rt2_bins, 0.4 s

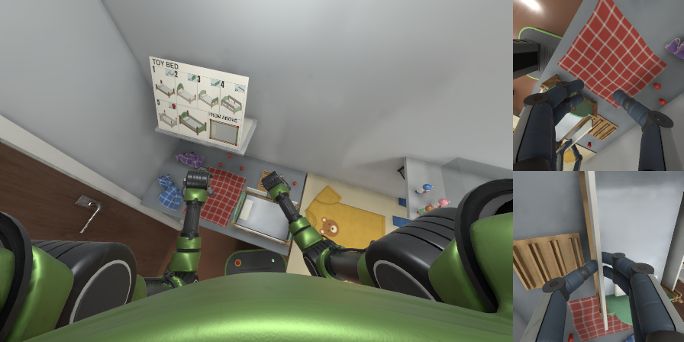R 447 -106 126, -16 5 -99, -91 37 17, 0, tips 0 -8 144, 12 9 146, -12 9 146. L 463 208 233, 0 0 -100, 98 21 0, 42, tips 0 30 145, 12 -29 147, -12 -29 147. Base. Camera 97 -3 1066, 47 -3 -88, -6 -100 0

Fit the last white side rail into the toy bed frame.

0 128 128 122 130 128 128 255 128 128 128 128 128 128 128 128 128 128 128 128 128 128 128 170 128 128 128 128 128 128 128 128 128 128 128 128
